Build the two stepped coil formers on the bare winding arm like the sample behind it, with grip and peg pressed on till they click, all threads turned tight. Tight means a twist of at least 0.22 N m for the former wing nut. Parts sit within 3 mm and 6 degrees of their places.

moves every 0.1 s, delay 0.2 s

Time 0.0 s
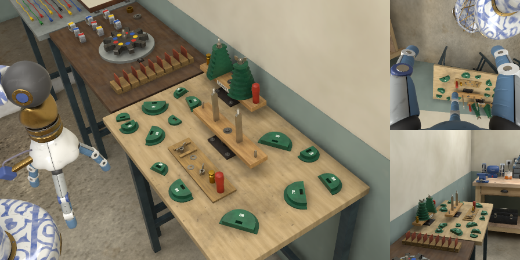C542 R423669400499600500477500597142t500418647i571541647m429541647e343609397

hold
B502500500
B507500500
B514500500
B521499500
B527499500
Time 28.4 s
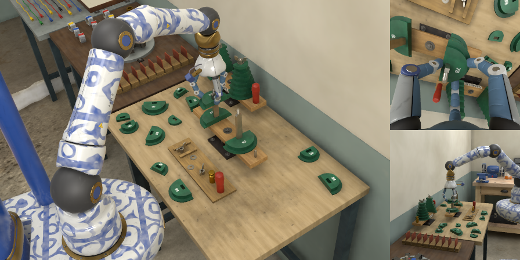C542 R492725536499600498467501594049t500467646i529516646m473516646e442636480

R500514499t500516495i483488493m516489494
R500506499t500505498i494496498m506496498
Rt500499500i501500500m499500500
Rt500498500i501500500m499500500
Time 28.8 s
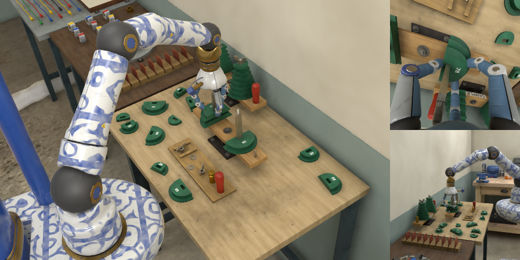C542 R492735536500600499466501594049t500467646i529516646m473516646e443639482

R500499500t500498500i501500500m499500500
Rt500498500i502500500m499501500
Rt500496500i504502500m495502500
Ri504502500m494503500
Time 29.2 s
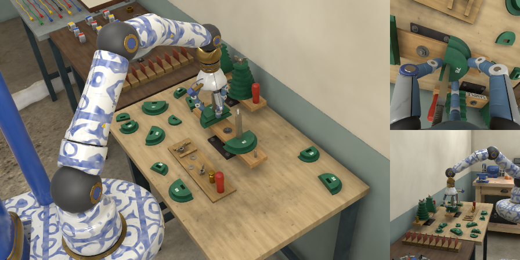C542 R492736536500600499466501594054t500464646i531517646m471517646e443639482

Rm496502500
R500500500
Ri500501500
hold
hold
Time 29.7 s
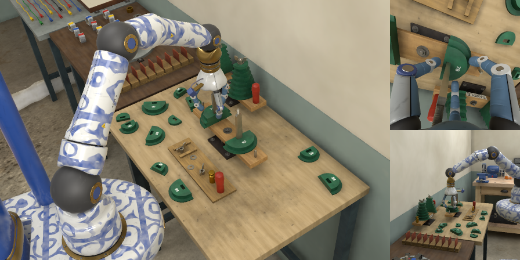C542 R492736536500600499466501594063t500461646i535519646m466520646e443639482

R500490500
R500478500
R500463500e493489493
R500452499
R500444500
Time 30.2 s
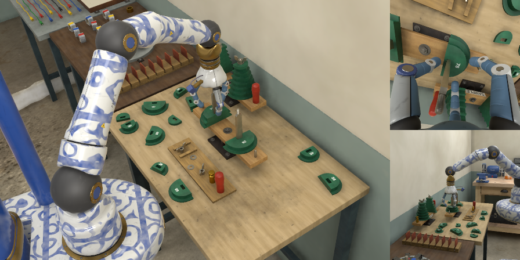C542 R492731536500600499466501594063t500461646i534520646m466520646e443637481

R498445501499502500500
R485465508499511500500
R471490516500521500500t500497500i502501500m498501500
R462514521500527500500
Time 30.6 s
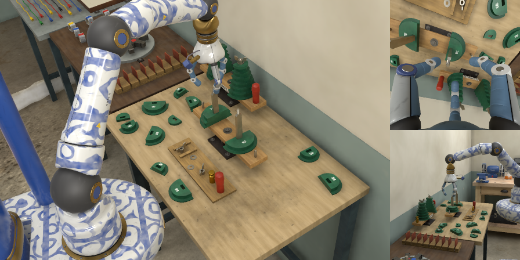C542 R492709536500600499468501595063t500461646i534520646m466520646e440632476

R459529523500531500500
R458535524500532500500
R457536524501532500500e474515519
R458536523501532500500e473517519
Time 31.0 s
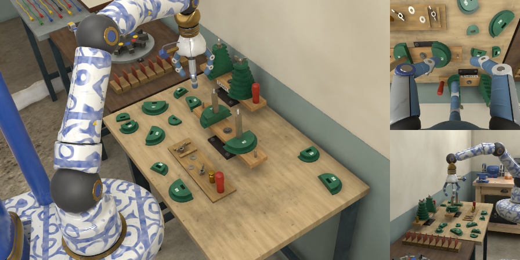C542 R477712545500600498505502600067t500458646i536521646m464521646e432633481

R458536523501531500500e475520518
R458535523501531500500
R458535523501532500500
R461532522501529500500
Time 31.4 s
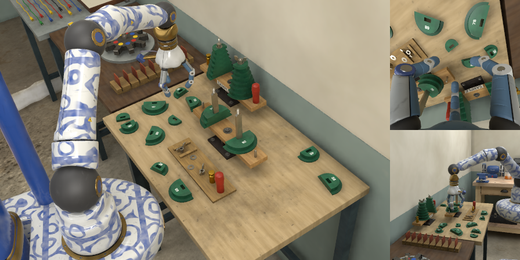C542 R459728556500600499550501587068t500458646i536521646m464521646e422641489

R466529519501526500500
R475521514501519501500
R484514509501513501500
R492506504501506500500
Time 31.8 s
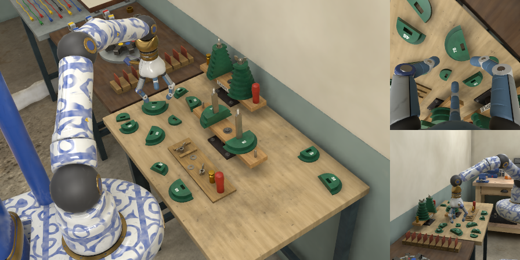C542 R443742566501600499582500557068t500458646i536521646m464521646e413652497

hold
hold
hold
hold
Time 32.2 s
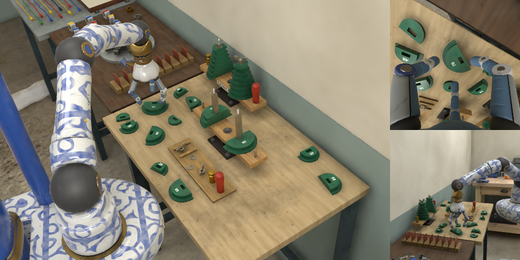C542 R438746569500600500588500547068t500458646i536521646m464521646e411655498

hold
R502507499
R503514498
R503519498
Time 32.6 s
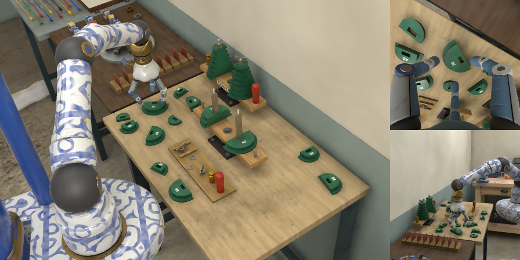C542 R439746569500600500588500547068t500458646i536521646m464521646e411655498

R501519498t500502500i498499500m502499500
R500516499t500505500i496498500m504498500
R500509500
R500503500t500504500i496498500m504497500
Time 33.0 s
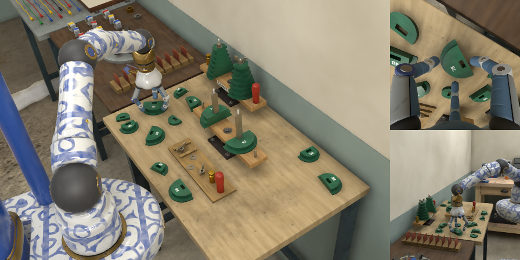C542 R439754568500600500588500547066t500459646i535520646m465521646e412658499

R500501500t500504500i496498500m504497500
Rt500504500i496498500m504497500
Rt500504500i496498500m504498500
Rt500499500i501500500m504498500
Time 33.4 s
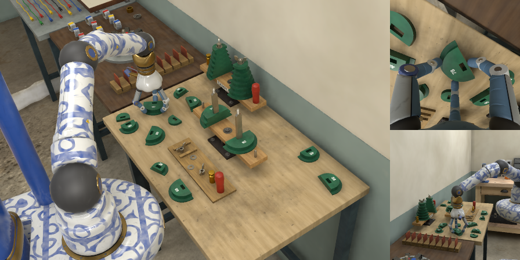C542 R439755568500600500588500547055t500464646i531518646m470517646e412659500

Rt500503499i496497499m505498499
R500498500t500511497i486491495m514492495
R501490499t500519494i476486490m522488490
R504479497500499500500t500520493i475486488m524487488
R512468490500497500500i475486489m523488489e501479490
R522462482500495500500e504472486
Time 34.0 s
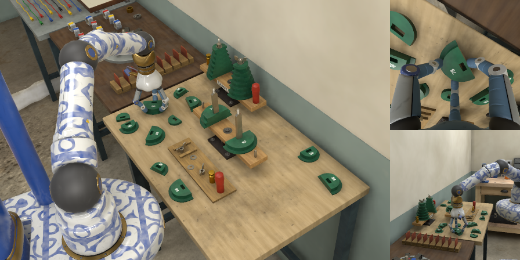C542 R440754568500600500588500547049t500467646i529517646m473515646e412658500

R530459476500494500500
R535461471499493500500
R537462469499492500500
R538461469499492500500
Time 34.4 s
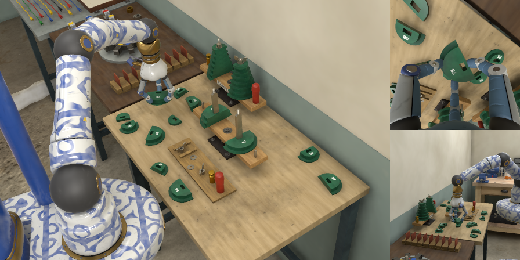C542 R448738561500600501585499553048t500468646i529517646m473514646e414647493

R538462469499492500500
R538462470499492500500
R538461470499492500500
R538463469499492500500m523490490
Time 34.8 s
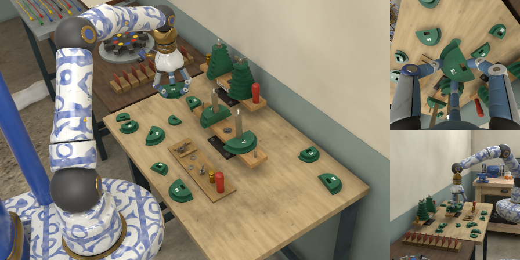C542 R463722547500600500578500563048t500468646i529517646m473514646e420634483

R540468468500492499500e514487483
R542474466500492499500e514490485
R545485464499491500500
R547495462499490500500
